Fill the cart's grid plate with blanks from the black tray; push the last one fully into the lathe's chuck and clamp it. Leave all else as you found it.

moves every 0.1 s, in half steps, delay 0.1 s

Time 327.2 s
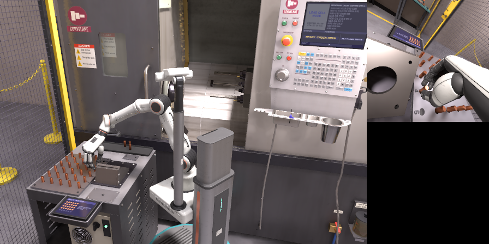C524 R363743632494600494439491421010t521550676i534582678m509581678r486561579l469560572e470640628

R510438513500506500500m500503500
R521452532500514500500t500499500i500503500m500503500r500500504l500499502
R534468552500522500500t500499500r500497508l501497507
R546486571500528500500r500498505l502495507
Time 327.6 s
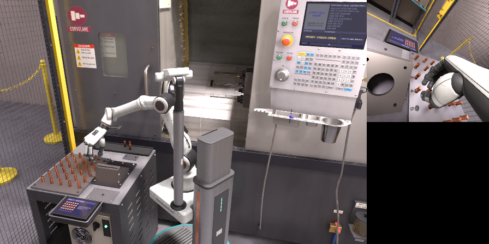C524 R366733637493600495433491426016t521548676i534585678m509585678r486561582l468559573e476638626

R550494583500532500500t500499501r500497508l501499505
R554500585500534500500r500498506l500500504
R555500586500536500500r500499506l500501504
R555498586502536499500
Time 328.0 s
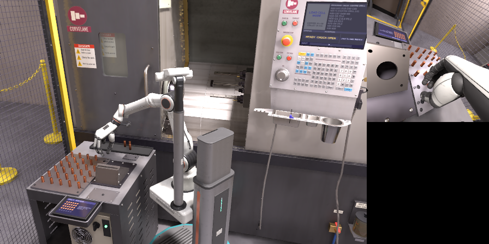C524 R377732655491599496417490445018t521547677i534586678m509586678r486557591l469556581e485635626

R552498586502534499500r500500502l501500502
R553500588502536499500
R553500588502536499500l501499501
R553498588503534498500
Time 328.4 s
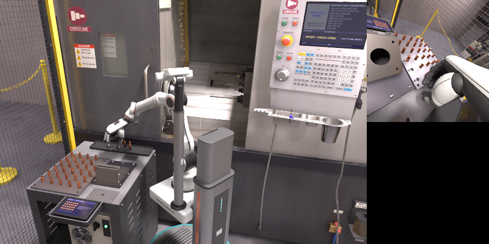C524 R388732674490599497405490469018t521547677i534586678m509586678r486557594l470556584e492633625

R553498588503536498500
R551500584502536499500
R552500583502534499500
R548500577503530498500
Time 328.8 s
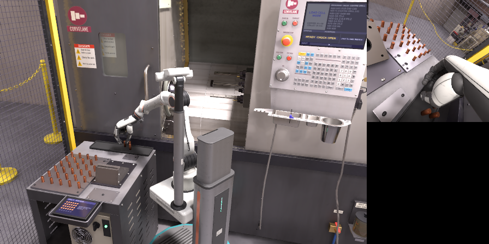C524 R400732694490599500401490496018t521547677i534586678m509586678r486557594l470555584e496633624

R538500561503524498500
R527504542502518499500
R516506525503512500500
R506504511
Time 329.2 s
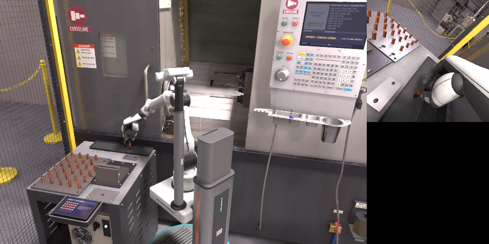C524 R407732706490600501401490513018t521547677i534586678m509586678r486557594l470555584e498633625

hold
hold
hold
hold
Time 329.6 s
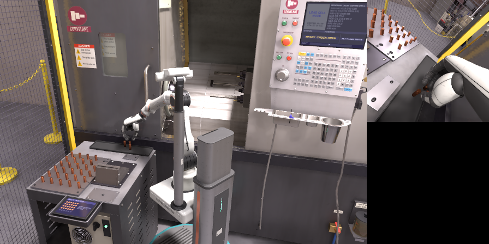C524 R407733707490599502401490514018t521547677i534586678m509586678r486557594l470555584e498633625

hold
R500498497
hold
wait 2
R500510497
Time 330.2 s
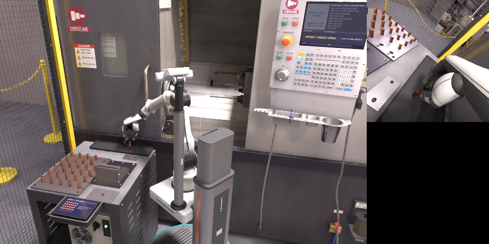C524 R407733707490599503401490514018t521547677i534586678m509586678r486557594l470555584e498633625

R501524494
R500536493500500497500
R500538493
R499536496
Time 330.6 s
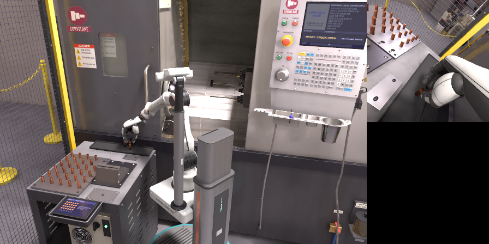C524 R407739706492600502401491514018t521547677i534586678m509586678r486557594l470555584e497633626

R502526499t500504500i500497500m500498500
R503516500t500506500i500495500m500496500
R503508500t500506500i500495500m500496500
Rt500506500i500494500m500496500
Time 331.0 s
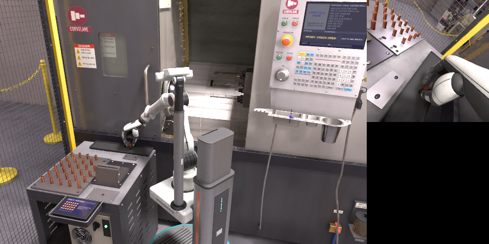C524 R407744705492600503401491514010t521551677i534583678m509583678r486557594l470555584e495633629

R502498499t500501500i500499500m500495501
Rt500504498i499498499m500499499
Rt501510497i499496498m499497498r500500497l500500498
Rt501515495i498494498m499496497r500500496l501500496
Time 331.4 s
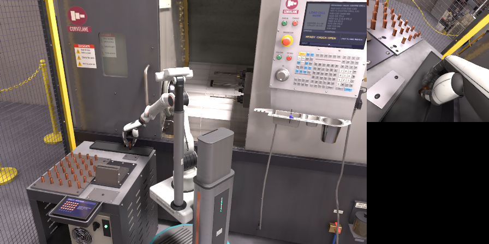C524 R407744705492600503401491514007t521552677i534581678m509581678r486557594l470555584e495633629

R502496499t501511497i499495498m500496498r500500496
R502484499t501510497i499493498m500495498r500500496l501501496
R502468499i499493498r500500496l501501496
R500446497t501511497r500500496
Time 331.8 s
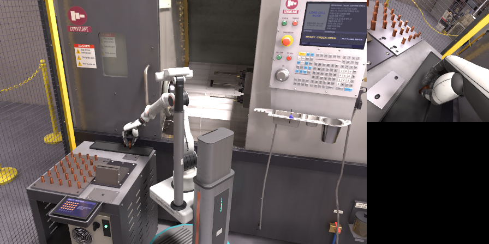C524 R407742705492600503401491514005t521554676i534581678m509581677r486557588l470556579e495633628

R497434492500498500500r500501496l500501497
R487438480499494498500t502513496i498493498m500495498r499501496l500501497
R475450464500492497500t502514495i498492497m500494497r499501496l500501497
R460470443501488494500r499501497l500501497
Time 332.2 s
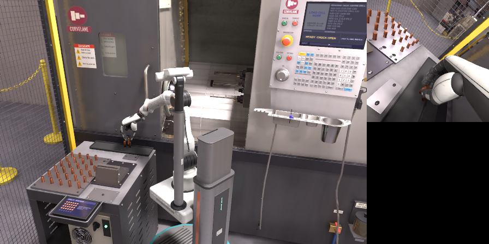C524 R405730702492600502401492511005t521554677i534580678m509581678r486557583l470558575e498632624

R450490427500484493500r500502497
R444498419500484493500l500501499
R444498419499484496500
R446498418499482496500r499502499
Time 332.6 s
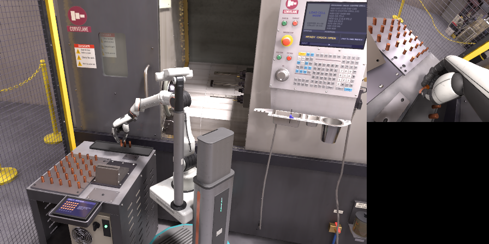C524 R393728686497600503400497500005t521554676i534580678m509581677r486559580l469559572e498632621

R445500416499482496500
R446500418499482496500
R443500418498482494500
R443500418498482494500
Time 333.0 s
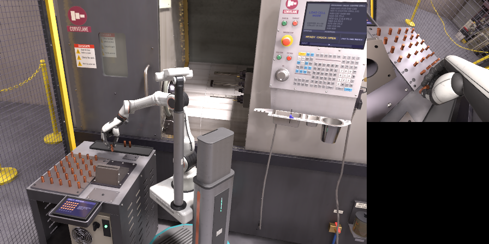C524 R381728668502600503401502486005t521554676i534580678m509581677r485561580l469559572e494632620

R444500419499484496500
R451504424499484496500
R458512434498486497500
R468530451499490498500
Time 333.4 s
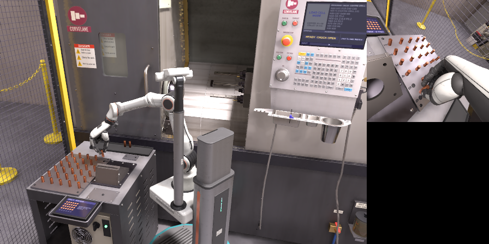C524 R370729651507600503404508474005t521554676i534580678m509581677r485561580l469559572e487634621

R482544473498494501500
R495544486
R500532497
R503518500
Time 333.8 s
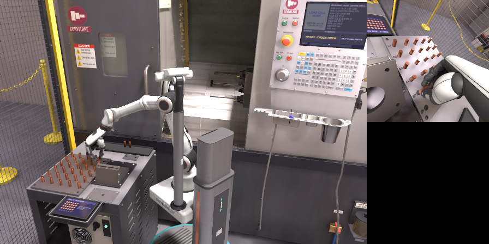C524 R366738645508600503405509470005t521555676i534580678m509581677r485561580l469559572e481635622

hold
R504498502500500500500
R503496500
hold
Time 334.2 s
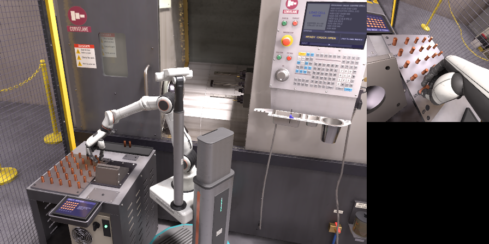C524 R366740645508600503405508470005t521554676i534580678m509581677r485561580l469559572e480636622

hold
hold
R504498502
R506496501
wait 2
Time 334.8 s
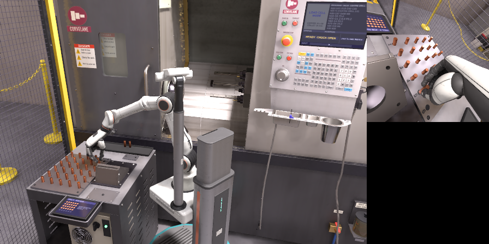C524 R366740645508600503405508470005t521554676i534580678m509581677r485561580l469559572e480636622

hold
R504504502
R505510504498500501500
R504512502
R501508502
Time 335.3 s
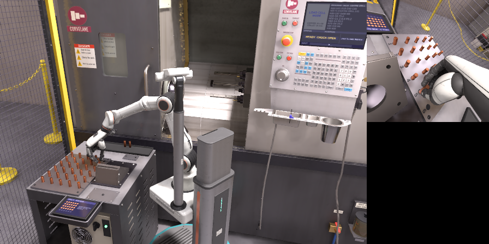C524 R366741646508600503405508470005t521555676i534580678m509581677r485561580l469559572e480636622

R498504501
R500504500
R504504499498500507500
R511506502494500515500
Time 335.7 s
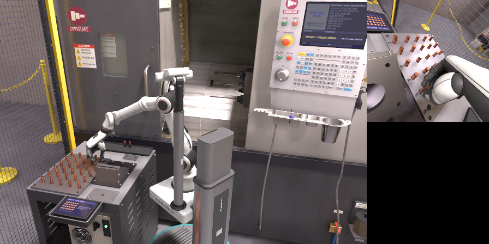C524 R366743646507600502405508470005t521555676i534580678m509581677r485561580l469559572e479636623

R516508505494500522500
R518510504492500523500
R512506503495500516500
hold
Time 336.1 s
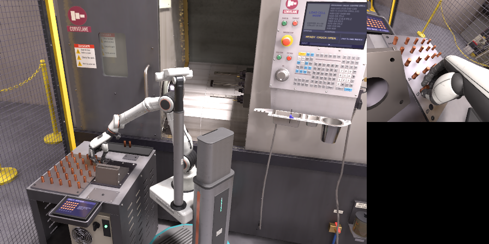C524 R368745646494600498405494470005t521554676i534580678m509581677r485561580l469559572e484635623

hold
hold
hold
R503500500t501510497i498493498m500495498
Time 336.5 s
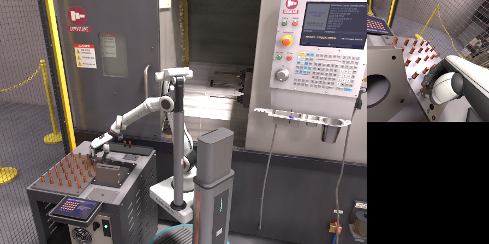C524 R368745646491600497405491470005t521554676i534580678m509581677r485561580l469559572e484635623

R503502500t500503499i499498499m500498499
Rt500499500i500501500m500501500
R504498499t500499500i500501500m500502500
R504486499t500498500i500502500m500502500
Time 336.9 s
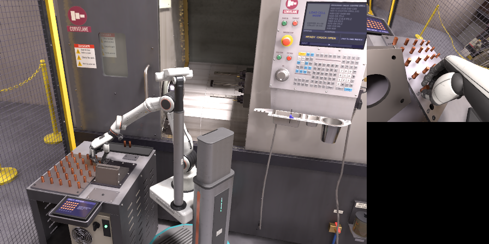C524 R368746646491600497405491470007t521553676i534581678m509581677r485561580l469559572e484635623

R503470500t500498500i500502500m500503500
R502448503500504500500t500495500i500504500m500505500r500499502l500499502
R506438511500506500500r500498506l501497504
R511448522500512500500m500502501r500498505l501497507
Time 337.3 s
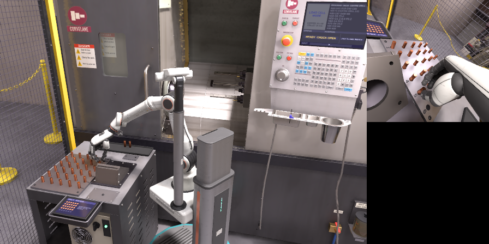C524 R368738647491600497404490472015t521549677i534585678m509586677r486560581l469558574e487634621

R515470534500520500500m500499501r500498509l501499505
R520484547500526500500m500499500r500499507l500500503
R525492554502532499500r500499506l500500502
R526498558502534499500r500500503l500500502
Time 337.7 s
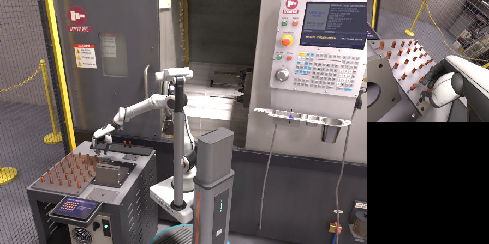C524 R371732655490600498401490488018t521547677i534586678m509586678r486557591l469556580e493632619

R526498558502534499500r500500502l501500502
R527500560502534499500l501500502
R526496558503534500500r500500501l501500502
R526498558503534500500l500500502
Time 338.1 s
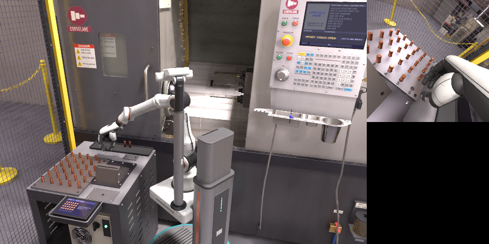C524 R377732668491600500401491514018t521547677i534586678m509586678r486557593l469556582e497632618

R526500558502534499500
R526498558503534498500l501499501
R526498558504534499500
R524498559504534499500
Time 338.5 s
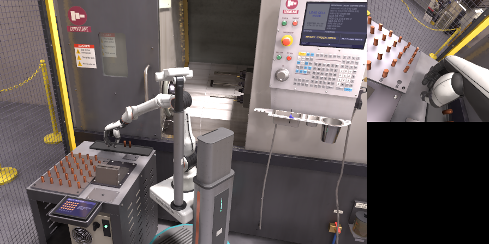C524 R382732681491600503408491539018t521547677i534586678m509586678r486557594l470555584e499632617

R524500559502534499500
R526498561502536499500
R526498558503536498500
R526498558504534499500
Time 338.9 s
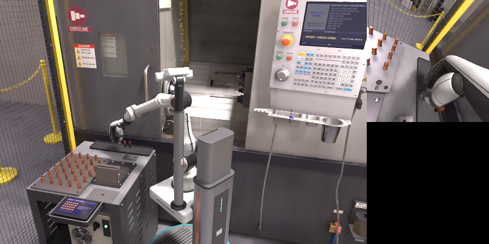C524 R387732694492600505421491561018t521547677i534586678m509586678r486557594l470555584e498632618

R526498561504534499500
R526498561503534498500
R525498556503532498500
R523498550503530498500
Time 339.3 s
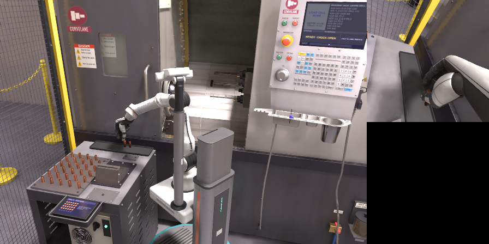C524 R393732707494600507440491579018t521547677i534586678m509586678r486557594l470555584e496632620

R518500541503526498500
R513502530503518498500
R509504518502510499500
R506504508
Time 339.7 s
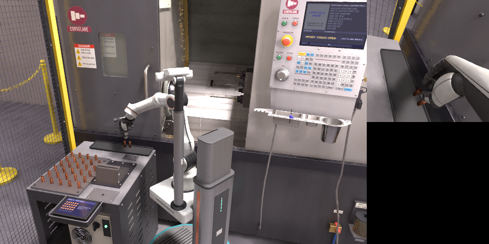C524 R396732715496600508454491588018t521547677i534586678m509586678r486557594l470555584e493633622

R504502502503502500500
R502498499
hold
hold
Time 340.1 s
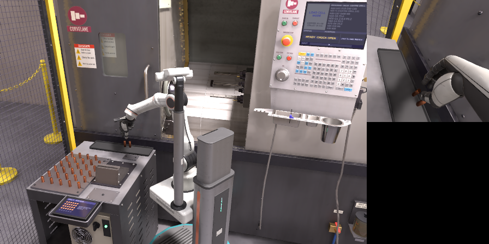C524 R396733716496599509455490589018t521547677i534586678m509586678r486557594l470555584e493633623

hold
R502500499
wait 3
R499510498
R495522496
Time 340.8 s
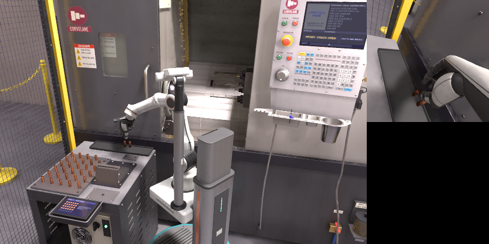C524 R396733715496599509455490589018t521547677i534586678m509586678r486557594l470555584e493633623

R495534496499498498500
R496538498
R499536498
R499526498t501503500i500496500m500498500
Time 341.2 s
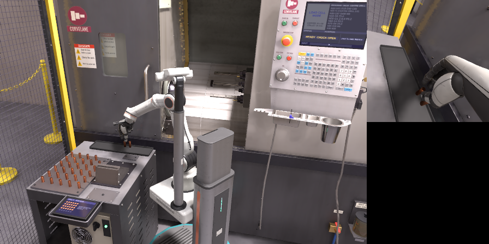C524 R395740715497600508454491588018t521547677i534586678m509586678r486557594l470555584e490634625

R502514499t501505500i500494500m500495500
R503506500i500494500
R503500500t500504500i500493500m500495500
Rt500499500i500493500m500499500
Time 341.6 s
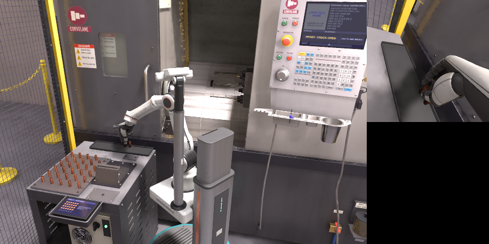C524 R394744715497600509454491588009t522551677i534581679m509583678r486557594l470555584e488634626

Rt500503499i499498499m500499499
Rt501509497i498497498m500497498r500500497l500501498
Rt501512496m500496498r500500496l501500496
R502496499t501510497i499496498r500500496l501501496
